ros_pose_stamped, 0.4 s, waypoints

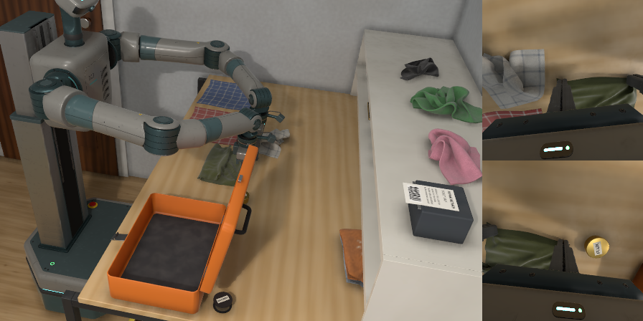R 706 -105 16, 1 0 -100, -1 -100 0, 2. L 720 69 15, 1 0 -100, 0 -100 0, 1. Base. Camera 875 -1472 1068, -11 81 -57, 98 18 6
right_pose: {position: {x: 0.7057, y: -0.1047, z: 0.0157}, orientation: {x: 1.000, y: -0.005, z: 0.003, w: 0.002}}
right_gripper: {position: 0.0023}
left_pose: {position: {x: 0.7201, y: 0.0691, z: 0.0146}, orientation: {x: 1.000, y: -0.002, z: 0.003, w: 0.002}}
left_gripper: {position: 0.0010}
base: {forward: 0.0000, left: 0.0000, turn_left: 0.000}

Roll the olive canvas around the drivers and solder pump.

right_pose: {position: {x: 0.7010, y: -0.1025, z: 0.0383}, orientation: {x: 1.000, y: -0.005, z: 0.002, w: 0.002}}
right_gripper: {position: 0.0000}
left_pose: {position: {x: 0.7144, y: 0.0699, z: 0.0400}, orientation: {x: 1.000, y: 0.002, z: 0.000, w: -0.004}}
left_gripper: {position: 0.0008}
base: {forward: -0.0001, left: -0.0002, turn_left: 0.000}
